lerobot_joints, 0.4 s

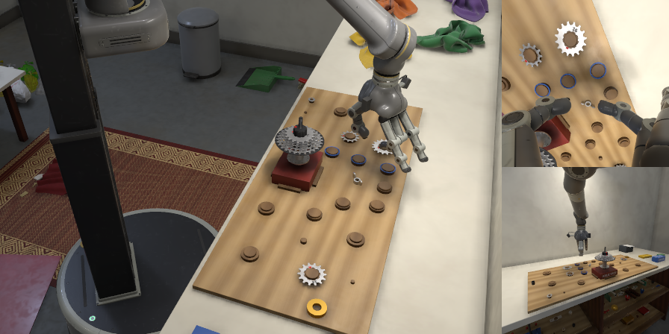R joints -9 89 -70 79 60 84 -26, 618 -311 109, 0 0 -100, 38 -92 0, 41, tips 0 -35 158, 30 124 157, 0 30 160, -30 122 159. Torso joints 912. Base. Camera 22 -1267 924, 21 74 -64, 96 -28 -1
{"j1.pos": -8.6, "j2.pos": 88.7, "j3.pos": -69.6, "j4.pos": 78.8, "j5.pos": 60.4, "j6.pos": 83.6, "j7.pos": -25.6, "grip.pos": 27, "thumb_x.pos": 0.0, "thumb_y.pos": -34.6, "thumb_z.pos": 158.0, "index_x.pos": 30.3, "index_y.pos": 124.3, "index_z.pos": 157.0, "middle_x.pos": 0.0, "middle_y.pos": 30.1, "middle_z.pos": 159.5, "ring_x.pos": -30.3, "ring_y.pos": 122.2, "ring_z.pos": 159.3, "t1.pos": 911.9, "forward.pos": 0.0, "left.pos": 0.0, "turn_left.pos": 0.0}

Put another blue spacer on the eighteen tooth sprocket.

{"j1.pos": -4.8, "j2.pos": 92.5, "j3.pos": -69.5, "j4.pos": 68.6, "j5.pos": 61.0, "j6.pos": 82.8, "j7.pos": -18.8, "grip.pos": 27, "thumb_x.pos": 0.0, "thumb_y.pos": -32.6, "thumb_z.pos": 158.0, "index_x.pos": 30.3, "index_y.pos": 125.3, "index_z.pos": 157.0, "middle_x.pos": 0.0, "middle_y.pos": 31.1, "middle_z.pos": 160.5, "ring_x.pos": -30.3, "ring_y.pos": 125.3, "ring_z.pos": 156.9, "t1.pos": 912.0, "forward.pos": 0.0, "left.pos": 0.0, "turn_left.pos": 0.0}
